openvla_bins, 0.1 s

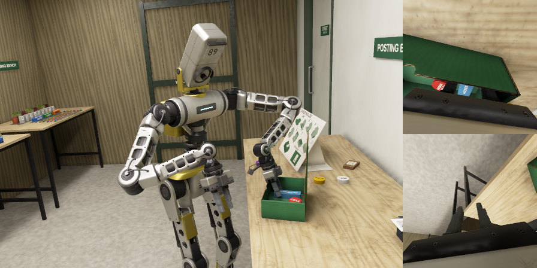R 86 260 1150, 30 95 -5, 79 -22 58, 30. L 352 260 1461, 40 91 12, 33 -27 91, 42. Base. Camera 1476, -8 -96 -25

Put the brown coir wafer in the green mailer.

128 128 128 128 128 128 70 125 109 122 128 128 128 98 128 128 128
